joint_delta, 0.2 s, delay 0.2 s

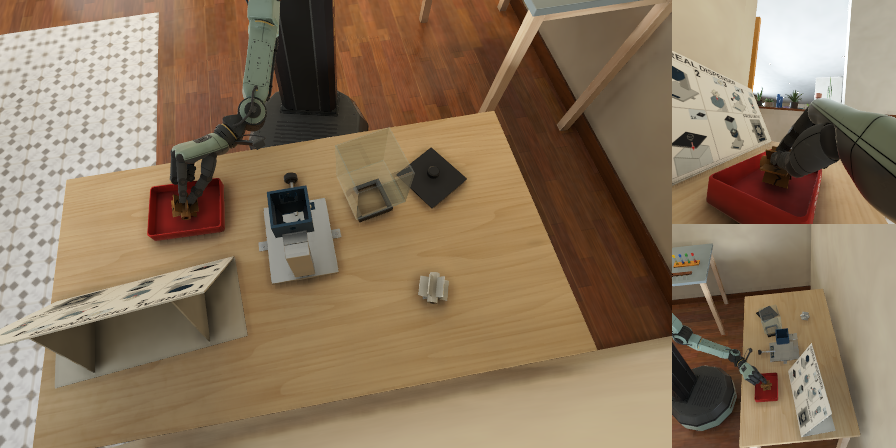R joints 2 10 61 -110 -39 147, 720 -147 885, 79 -24 -56, 25 -71 66, 0, tips 25 46 148, 23 63 151, 8 54 76, -13 52 68. Torso joints 749. Base. Camera 1098 273 1679, -39 -6 -92, -9 100 -3

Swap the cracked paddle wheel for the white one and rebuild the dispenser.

R500504486491497513500t500506498i500494498m500500500r500500500 B500500500
